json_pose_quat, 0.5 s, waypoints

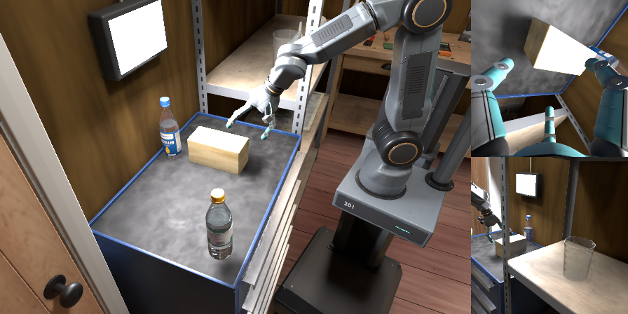R 274 -410 167, 10 -47 -88, 14 -87 48, 123, tips 0 -70 147, 60 35 147, -60 35 147. Camera 982 65 720, -62 -46 -63, -59 80 0
{"arm": {"position": [0.274, -0.410, 0.167], "rotation": [0.246, 0.965, 0.079, 0.034], "gripper": 0.123, "thumb": [0.000, -0.070, 0.147], "index": [0.060, 0.035, 0.147], "middle": [-0.060, 0.035, 0.147]}}

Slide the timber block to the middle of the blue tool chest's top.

{"arm": {"position": [0.308, -0.413, 0.115], "rotation": [0.268, 0.956, 0.117, 0.034], "gripper": 0.126, "index": [0.061, 0.035, 0.147], "middle": [-0.061, 0.035, 0.147]}}
